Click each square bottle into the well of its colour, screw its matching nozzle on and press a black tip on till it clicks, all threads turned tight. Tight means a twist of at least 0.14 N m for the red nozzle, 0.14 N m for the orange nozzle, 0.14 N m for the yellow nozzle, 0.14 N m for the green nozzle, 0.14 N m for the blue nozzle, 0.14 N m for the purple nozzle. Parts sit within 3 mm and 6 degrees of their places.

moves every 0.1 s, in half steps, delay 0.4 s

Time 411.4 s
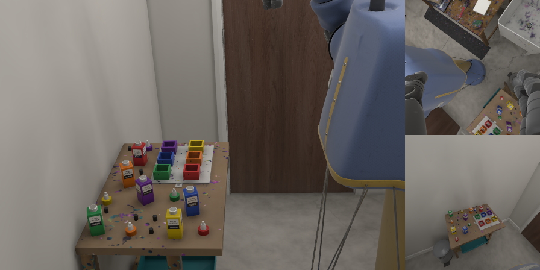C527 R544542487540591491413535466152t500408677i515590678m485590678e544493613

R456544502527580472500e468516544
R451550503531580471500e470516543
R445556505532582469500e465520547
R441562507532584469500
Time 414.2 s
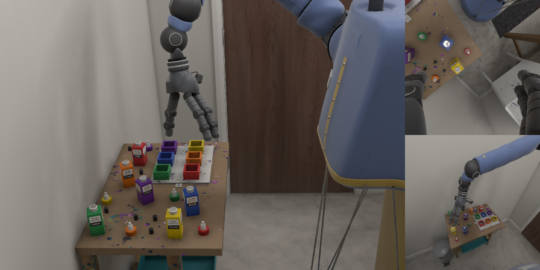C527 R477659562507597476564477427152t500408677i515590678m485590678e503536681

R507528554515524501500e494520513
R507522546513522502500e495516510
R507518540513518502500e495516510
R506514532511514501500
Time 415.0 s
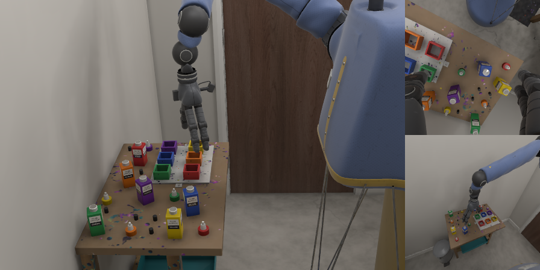C527 R479674589501600497528497404152t500408677i515590678m485590678e501544688

hold
hold
hold
hold
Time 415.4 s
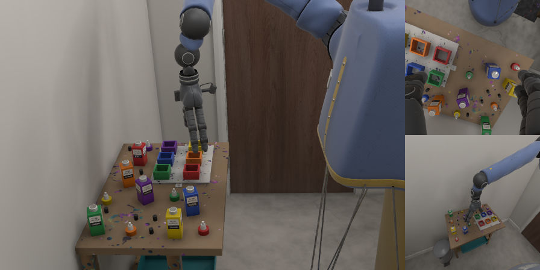C527 R479676593500600499523500403152t500408677i515590678m485590678e502544689

hold
R504496494
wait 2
R503496497
hold
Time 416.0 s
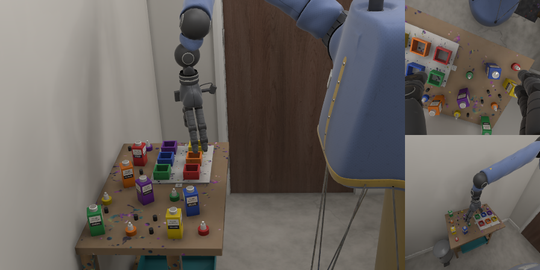C527 R479676592500600500524500403152t500408677i515590678m485590678e502544689

Rt500502500i500498500m500498500
R502494493t500511500i500489500m500489500
R500488487t500512500i500488500m500488500
R498494480500502500500t500511499i500489499m500489499
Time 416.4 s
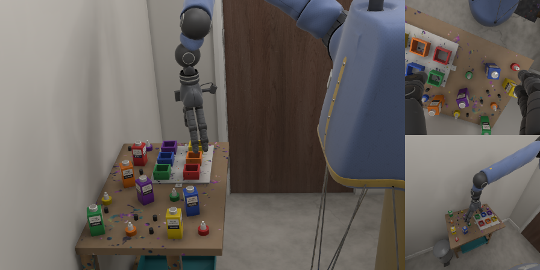C527 R479675592500600500524500403152t500408677i515590678m485590678e502544688

R497508478t500508499i500490499m500490499
R497518478t500507500i500489500m500489500
R497520478t500506500i500488500m500488500
R500520479t500506500i500488500m500488500
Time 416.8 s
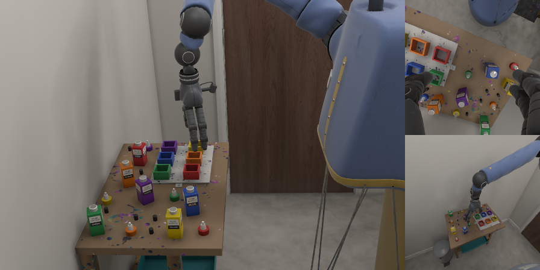C527 R479674590500600500523500403135t500420677i515578678m485578678e501544687

R500522481t500507500i500488500m500488500
R500522481t500508500i500488500m500488500
R498520480498500501500t500508500i500488500m500488500
R498520480t500509500i500488500m500488500
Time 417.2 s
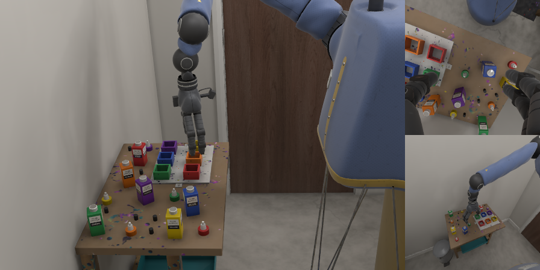C527 R478679586500600500523500403113t500428677i515564678m485564678e497547683

R498522482t500509500i500495500m500495500
R498522482500502500500t500510500i500495500m500495500
R498522482t500510500i500498500m500498500e484516484
R500522479t500509500e484516484
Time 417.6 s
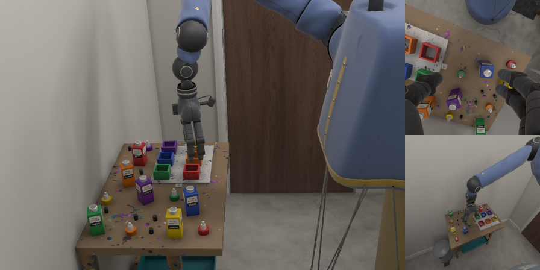C527 R477684582500600499523499403090t500438677i515550678m485550678e494550679

R498520480t500505500i500494500m500494500e486518488
R498520482t500501500i500499500m500499500e486522488
R498520482498500501500t500502500e487520487
R500522481i500502500m500502500e487520487
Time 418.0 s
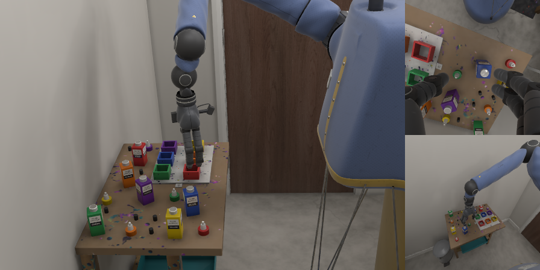C527 R476689579500600499522499402074t500450677i515546678m485546678e490554675

R500522481e487522485
R498522482500502500500e485522486
R498522482e486522488
R499524484e487522485
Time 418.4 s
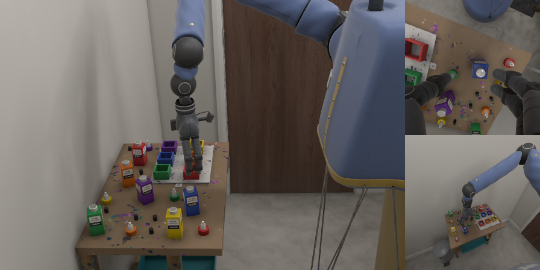C527 R475694575500600498522498402070t500452677i515545678m485545678e488557671

R499526485e487522487
R499524485498500501500
R500524487
R501522491
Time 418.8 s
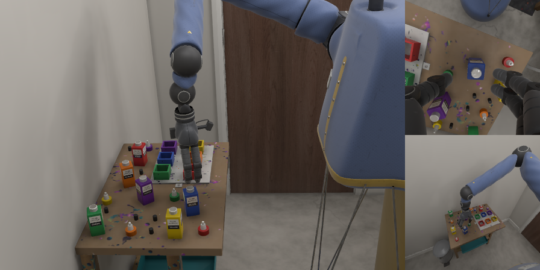C527 R475699572501600498521498402069t500453677i515545678m485545678e485561667

R501518496
R501510496
hold
hold
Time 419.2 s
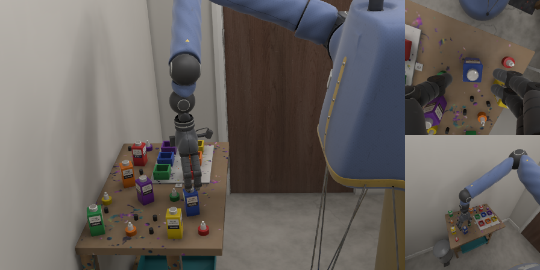C527 R474705570501600498521497402069t500453677i515545678m485545678e482565665

hold
R502522499t500507500i500493500m500493500
R504546499500498500500t500512500i500488500m500488500e487534492
R504552499t500512500i500488500m500488500
R501536497t500512500i500488500m500488500
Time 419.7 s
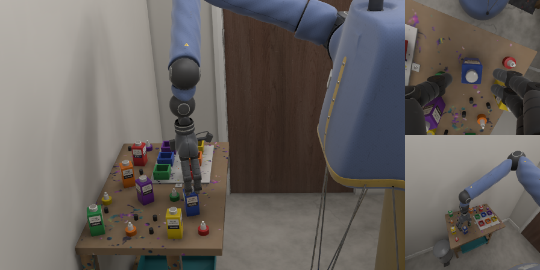C527 R474706569501600497521497402069t500453677i515545678m485545678e482567665

R504524499t500505500i500497500m500497500
R504512499t500509497i500493498m500493498
R501504497t500520493i500485496m500485496
Rt500531487i500475492m500475492
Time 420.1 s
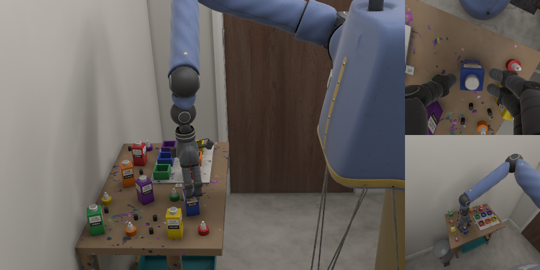C527 R474714569501600497522497402051t500463677i515536678m485536678e480571663

Rt500532486i500474491m500474491
Rt500534486i500473491m500473491
Rt500533486
hold
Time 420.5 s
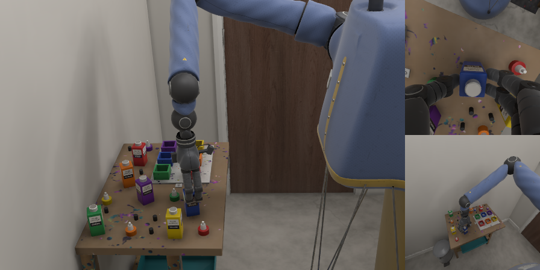C527 R474718569501600497522497402039t500469676i515531677m485530677e479574663

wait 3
R501486504
R499472511
R492462528500504500500
R484458547500506500500e523472551
R478462568500508500500e529474570
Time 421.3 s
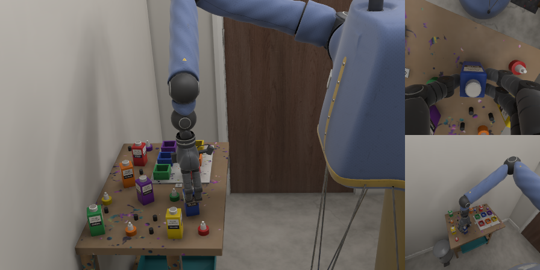C527 R474718569501600497522497402036t500471675i515529677m485529677e479574664

R472464583500508500500e535478581
R470470590500508500500e536486585
R470472590500510500500e538490584
R471480591500510500500e539494580
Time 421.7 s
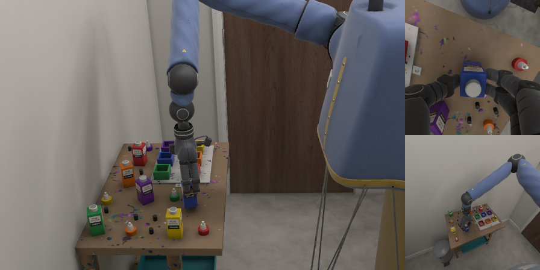C527 R472711575501600497520497402036t500471675i515529677m485529677e482570670

R471486591500510500500e539498576
R469488592500510500500e541500573
R469490592502510499500
R469490592502510499500
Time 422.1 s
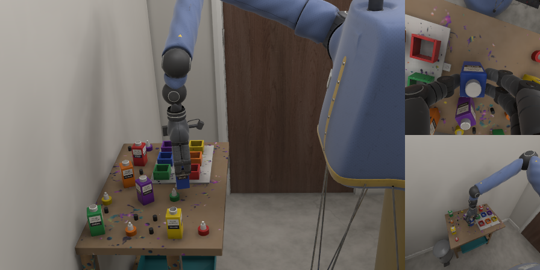C527 R466705594500600496513496401036t500471675i515529677m485529677e490566688

R471490591501508502500e540506565
R469488592501508502500e541524573
R468488590501510502500e539540574
R472494587500510500500
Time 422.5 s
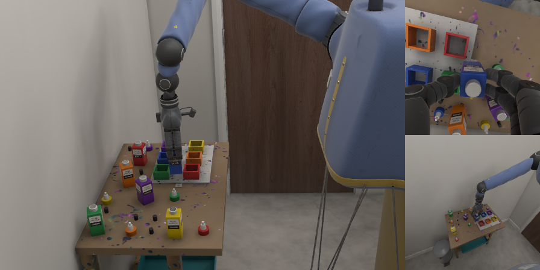C527 R458703617501600496505496400036t500471675i515529677m485529677e501565708

R475500580500508500500
R483506556503506501500
R490514533503504501500
R495514512
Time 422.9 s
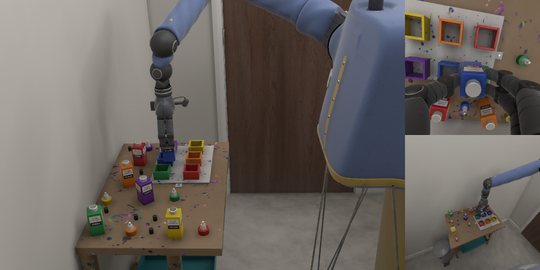C527 R452702634500600495499495400036t500471675i515529677m485529677e508569719

R499510503
R501504497
hold
hold
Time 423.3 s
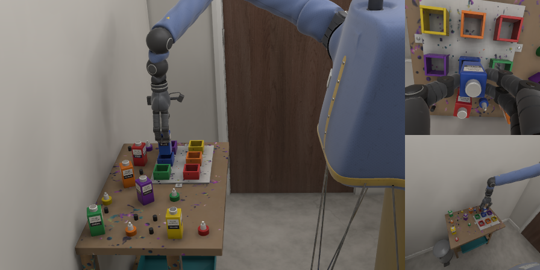C527 R448704648500600495495495400036t500471675i515529677m485529678e512574727

hold
R501496497500504500500
R501498497498506501500
R501502497
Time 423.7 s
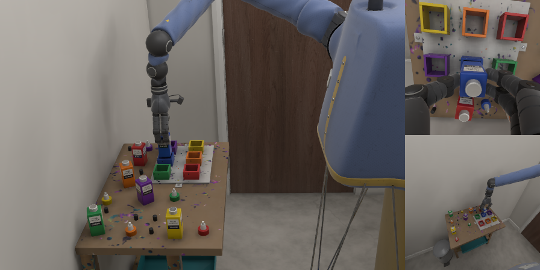C527 R448706648500600496495496400037t500470675i515530678m485530678e512574727

R502508499500502500500e497506499
R501516497500502500500e495508497
R501520497500504500500
R502522499500506500500
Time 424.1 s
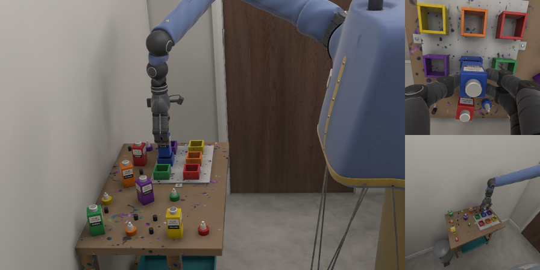C527 R448706648499600495492495400037t500470675i515530678m485530678e512575728

R502524499500506500500
R503522497501506502500
R503520497t500532487i500472490m500472490
R504520499500504500500
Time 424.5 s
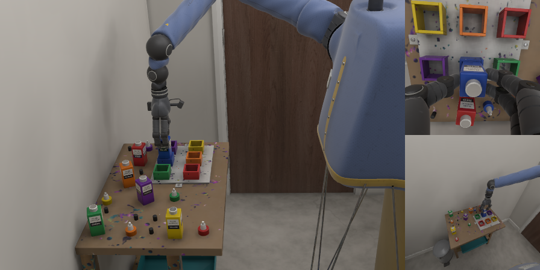C527 R448711648500600495489495401037t500470675i515530678m485530678e511577727

R504524499
R504524499
R504530501t500533486i500473491m500473491
R504530501
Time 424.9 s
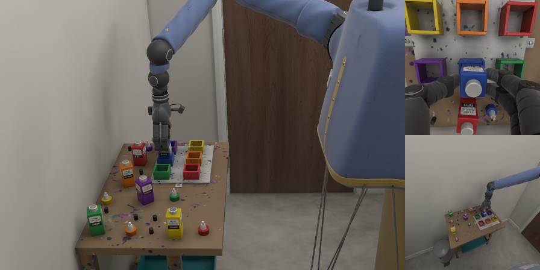C527 R448715648499600495487495401037t500470675i515530678m485530678e510580727

hold
hold
R504520499t500517495i500486497m500486497
R504512499t500500501i500499500m500499500e497504499
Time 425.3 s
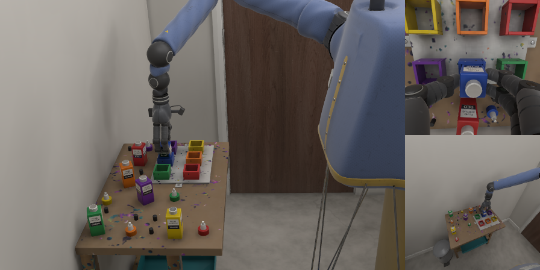C527 R448716648498600495487495401037t500471675i515530677m485530678e510581727

R503504497t500498500i500501500m500501500
R503492497t500497500i500502500m500502500
R503476497t500497500i500503500m500503500
R503460497t500492500i500508500m500508500
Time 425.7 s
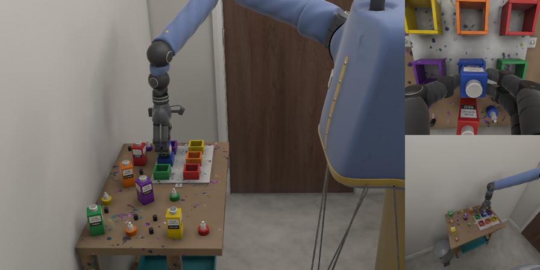C527 R448716648499600495487495401038t500470675i515531678m485531678e510581727

R502444493500498500500t500486501i500513500m500513500
R494438487500496500500t500488501m500511500e503468489
R469450468502488499500e480468464
R446472444502478499500m500502500e452480436
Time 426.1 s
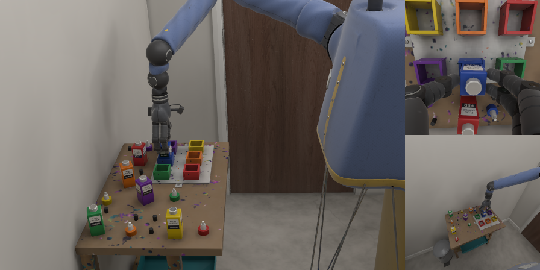C527 R447712648499600495486495401047t500465675i515535678m485535678e511578727

R433488431502472499500e439494421
R433494429502472499500e440498419
R435494431503472501500e444500417
R436492433503472501500e447498416
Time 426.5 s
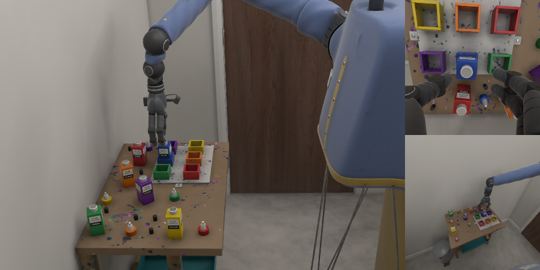C527 R441703642500600495495495400069t500454676i515545678m485545678e507572720

R436494433501472502500e451500413
R437498434501474502500
R449508447501480502500
R467516464501486502500
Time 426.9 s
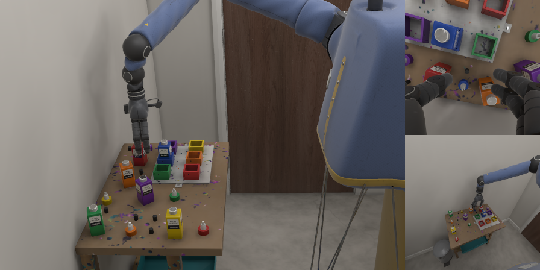C527 R427702628501600497515497401069t500454676i515545678m485545678e495571702

R486520483
R496516493501498502500
hold
hold
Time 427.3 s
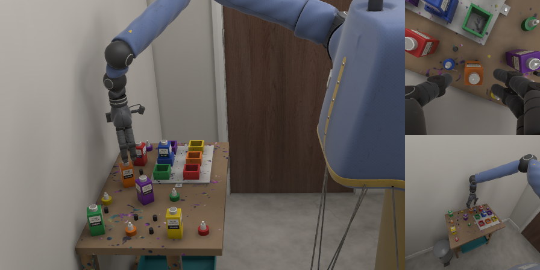C527 R416704617502600498531497405069t500454676i515545678m485545678e488572688

R503498497
hold
R503502497t500504500i500496500m500496500
R503522497t500512500i500488500m500488500
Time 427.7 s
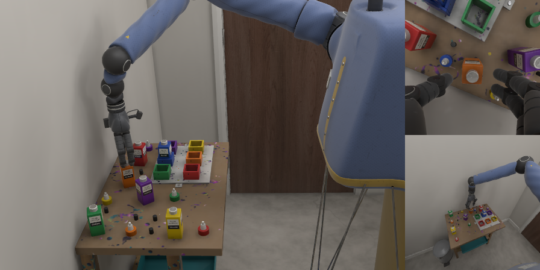C527 R415706616501600498532497405069t500454676i515545678m485545678e486573686

R504544499m500488500
R504548499t500512500i500488500m500488500e487532494
R501536497t500512500i500488500m500488500
R501522497t500503500i500498500m500497500
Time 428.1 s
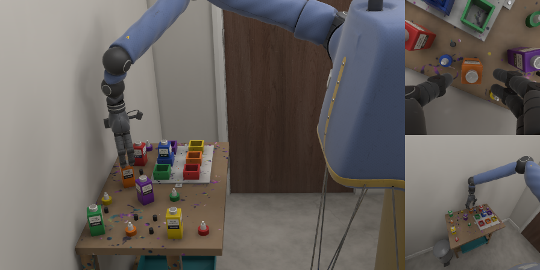C527 R415708616501600498531497405062t500457676i515542678m485542678e486575686

R504514499t500513496i500492498m500491498
Rt500525490i500482494m500482494
Rt500533485i500475491m500475491
Rt500531486i500476492
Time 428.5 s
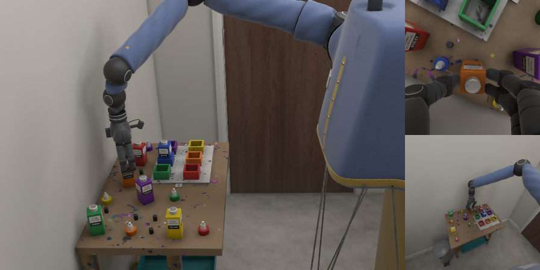C527 R415716616501600498532498405040t500468677i515531678m485531678e484578685

Rt500533486i500474492m500473491
hold
hold
hold
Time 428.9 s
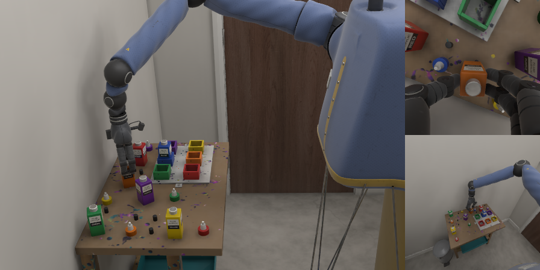C527 R415717616501600498532497405036t500471675i515530677m485529677e484580686

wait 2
R506488500
R512472505
R526456510500504500500
R544448517500508500500
R564444530500512500500e537468555
R578442538500514500500e545468567
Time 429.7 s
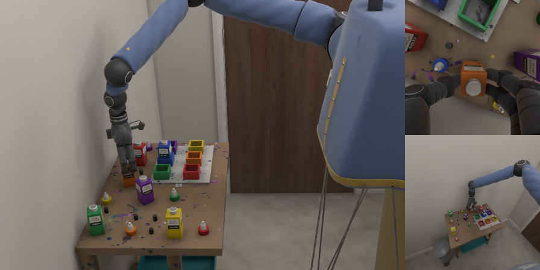C527 R416715617501600498531497405036t500471675i515529677m485529677e485579687

R584444540499516498500e551470572
R586448539499516498500e553474571
R585450542499516498500e556476570
R587450541499516498500e558478569
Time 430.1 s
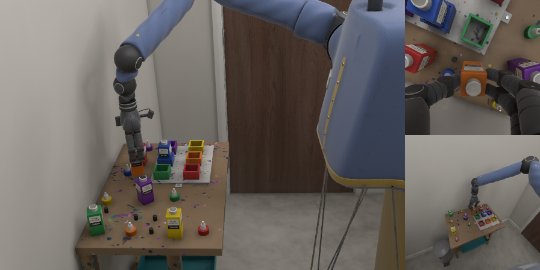C527 R428705623500600497524497403036t500471675i515529677m485529677e493571699

R590454542499516498500e560484569
R589464542499516498500e562490568
R590496542499516498500t500532487i500473491
R586526539501516497500
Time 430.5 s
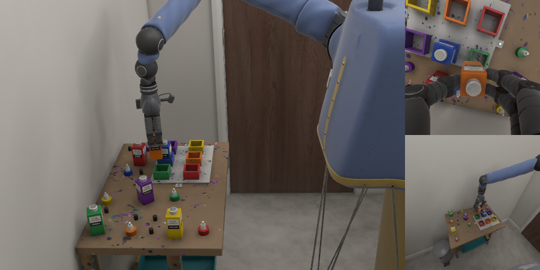C527 R444696630500600497514497401036t500471675i515529677m485529677e502566711

R579544535501514497500
R567546531499512498500e529538543
R547540521499508498500e521526531
R526530510
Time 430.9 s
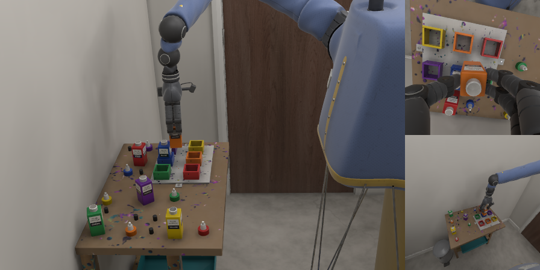C527 R462692640499600496502496400036t500471675i515529677m485529677e516564725

R511520501
R506514498
R504506499
hold
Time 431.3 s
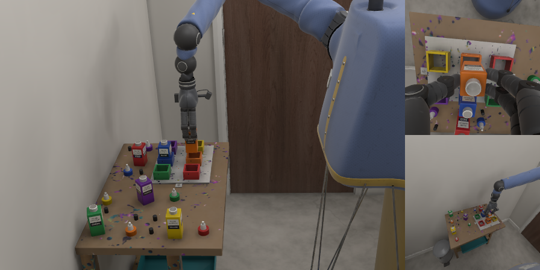C527 R474703646500600496495496400036t500471675i515529677m485529678e522571735

hold
hold
R501498497500504500500
R499500496500506500500
